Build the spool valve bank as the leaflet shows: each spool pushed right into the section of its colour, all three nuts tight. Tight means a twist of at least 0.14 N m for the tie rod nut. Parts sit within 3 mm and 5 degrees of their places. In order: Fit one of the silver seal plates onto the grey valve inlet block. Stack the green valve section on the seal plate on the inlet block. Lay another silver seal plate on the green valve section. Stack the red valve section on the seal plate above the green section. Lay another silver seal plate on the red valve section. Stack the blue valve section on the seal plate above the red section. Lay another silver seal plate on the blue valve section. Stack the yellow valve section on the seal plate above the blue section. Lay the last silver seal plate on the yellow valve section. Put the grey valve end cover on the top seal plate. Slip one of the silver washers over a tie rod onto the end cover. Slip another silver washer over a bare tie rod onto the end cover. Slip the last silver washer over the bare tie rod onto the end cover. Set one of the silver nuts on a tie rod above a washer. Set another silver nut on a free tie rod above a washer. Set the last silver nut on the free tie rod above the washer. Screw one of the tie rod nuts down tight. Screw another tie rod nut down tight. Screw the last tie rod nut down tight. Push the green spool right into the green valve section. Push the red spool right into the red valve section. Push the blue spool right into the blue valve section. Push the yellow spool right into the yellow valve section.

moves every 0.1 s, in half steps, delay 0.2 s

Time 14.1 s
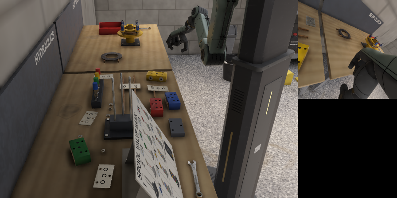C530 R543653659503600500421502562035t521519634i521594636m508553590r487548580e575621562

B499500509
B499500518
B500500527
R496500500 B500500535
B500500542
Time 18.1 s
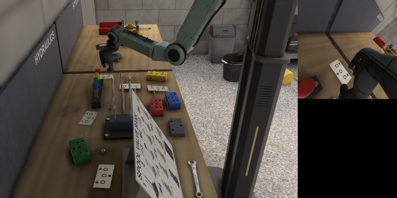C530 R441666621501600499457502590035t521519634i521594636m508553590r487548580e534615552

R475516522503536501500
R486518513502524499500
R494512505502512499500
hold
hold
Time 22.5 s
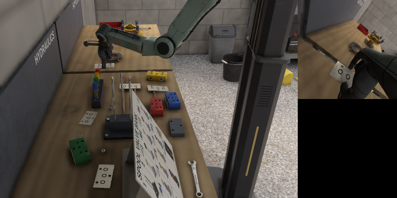C530 R438665627500600500488500599030t522522632i522589631m508553576r487551567e522608557

B454499521
R503496497 B449499522
B449499522
R498500501 B453499521
B461499518
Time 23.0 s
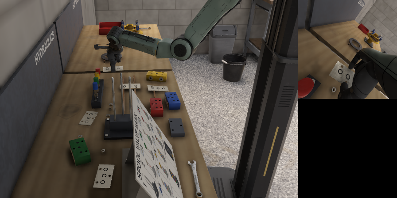C530 R453664614500600500482500598030t522522632i522589631m508553576r487551567e542608550

R499500503 B471500513
B485500506
hold
hold
hold
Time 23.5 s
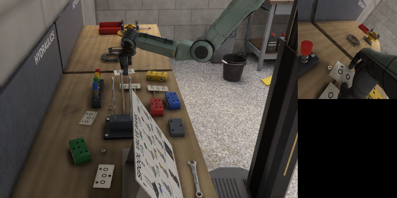C530 R468664605499600500476499597030t522522632i522589631m508553576r487551567e559608545

hold
hold
hold
hold
hold
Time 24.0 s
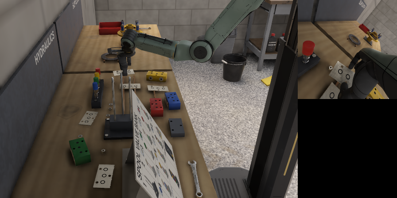C530 R467664605500600500476500597030t522522632i522589631m508553576r487551567e559608545

Rt500526490i504478492m500501500r500501500
hold
R503498495500492500500
R501500489500480500500
R502502480500466500500
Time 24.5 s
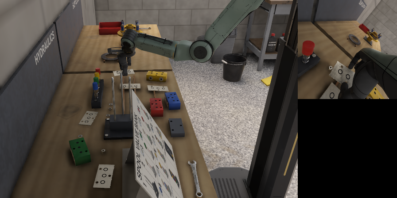C530 R467664605500600500476500597030t521523632i522589632m508554576r487552567e559608545

R505504469498452501500
R509504460498444501500
R509504453500438500500
R507506448498436501500
R507508446498438501500
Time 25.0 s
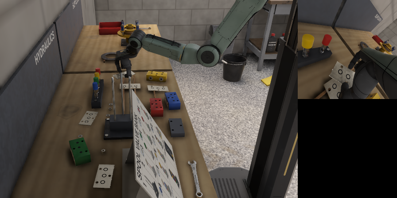C530 R468665598500600500443500582030t521523632i523590632m508554576r487552567e568613543

R507506446498438501500
R507506446498438499500
R507506446498438499500
R508508443498436499500
R508508443498436499500
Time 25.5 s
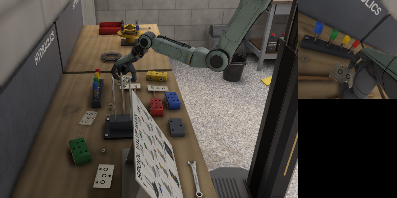C530 R470667584501600500409501541030t521523632i523590632m508554576r487552567e577617541

R508506443498438499500
R508506443498438499500t503525490
R506508444498436499500
R507508446498436499500
R507506446498436499500
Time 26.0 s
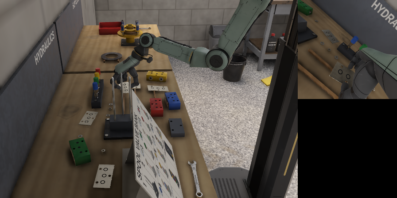C530 R472669568502600501403502476030t521523632i523590632m508554576r487552567e576617542

R507506446498436499500
R505506446499438498500
R505506448499438496500
R506506452499436496500
R506506457499436498500
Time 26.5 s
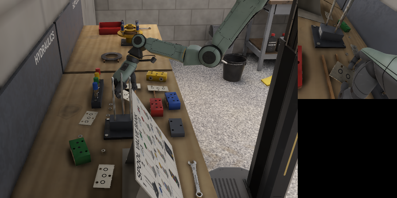C530 R474671553502600502434503425030t522523631i523590632m508554576r487552567e568613544

R506508458499438498500
R504506465499442498500
R503504476499450498500
R502508485499462498500
R500518494500478500500
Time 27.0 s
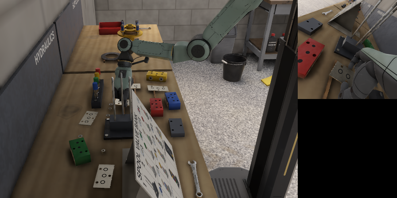C530 R475674541502600504488504401030t522523631i523590632m508554576r487552567e554606544

R501522498500490500500
R502518499
R500510500
R500504500
hold
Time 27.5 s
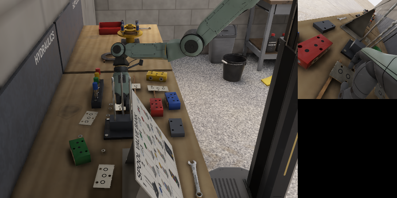C530 R476679539501600504509504400030t522523631i523590632m508554576r487552567e548601544

hold
Rt501513496i501487496
Rt500499500i500499500
Rt500499501i500501501
Rt498499502i500501502
Rt499499503i500502503
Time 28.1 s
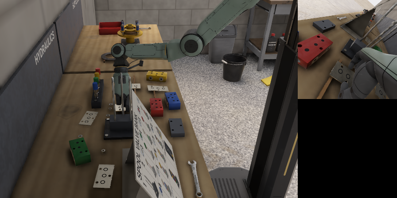C530 R476679539501600504508503400030t522523631i522590632m508554576r487552567e548601544

Rt498498504i499502504
Rt498497506i499503506
hold
hold
Rt500499501i499501501m500499503r500499503
R500490500t501498500m500499507r500499506
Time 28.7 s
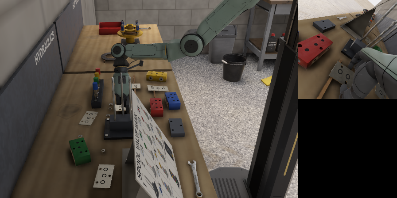C530 R476679539501600504508504400036t519519639i521595640m508554576r487552567e548601544

R500470500t501498500m500500507r500499506
R500460500500502500500m500500507r500499506
R500462500501508498500t500499500m500499506r500498505
R498474501501520496500m500499505r500498505
R496488499498534494500
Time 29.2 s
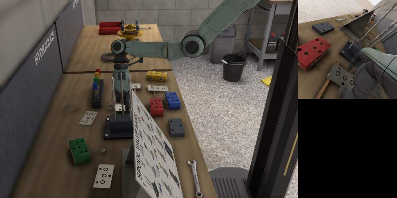C530 R476675539501600504508504400038t520517640i520596641m508554583r487551573e549602544

R498496501498546492500m500500502
R500498500498554492500r500500501
R498500499496558493500
R500500500496560493500
R501500502496560493500
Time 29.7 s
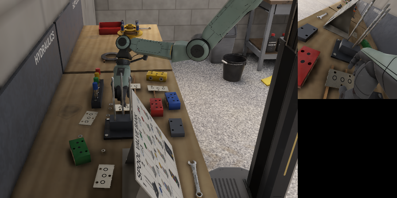C530 R475670539508600501473504404039t520516640i520596641m508552589r487549579e556607543

R500500500494558495500
R502500499493558496500
R504502501493558496500
R505502503493560496500
R505500503491560497500
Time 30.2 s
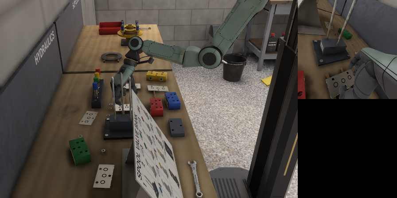C530 R475670539512599490425502434039t520516640i520596641m508552589r487549580e569614540

R505500503491558498500
R507500502491558498500
R509500502489560499500
R511500501490558501500
R511500501490558503500
